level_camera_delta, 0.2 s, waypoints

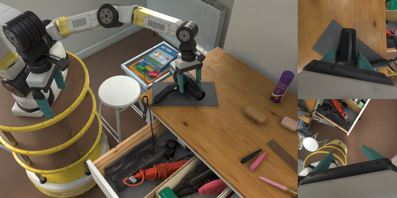R -310 660 555, 0 100 0, -10 0 -100, 110. L 165 935 850, 10 96 -27, -93 -1 -38, 75. Camera 1203, -2 77 64, 100 2 0

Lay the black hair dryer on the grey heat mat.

R500500500500500500500 L500501501500501500521
